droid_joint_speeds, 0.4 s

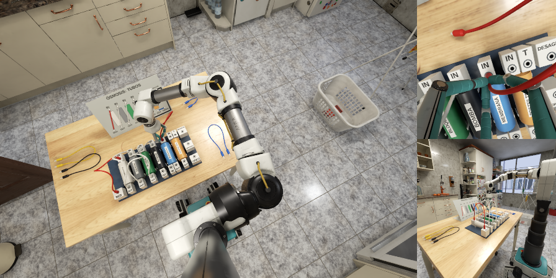R joints 97 13 -116 79 -80 67 22, 530 47 108, 0 -1 -100, -75 -67 0, 0, tips 0 -3 200, 7 5 200, -7 3 198. Torso joints 382. Base. Camera 47 -29 1121, 32 -16 -93, -44 -90 0

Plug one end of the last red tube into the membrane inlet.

[-0.03, -0.01, -0.01, -0.02, -0.02, -0.02, 0.00, 0.98, 0.000, 0.010, -0.004, -0.015, -0.009, -0.008, 0.012, -0.006, -0.006, 0.001, 0.000, 0.000, 0.000]
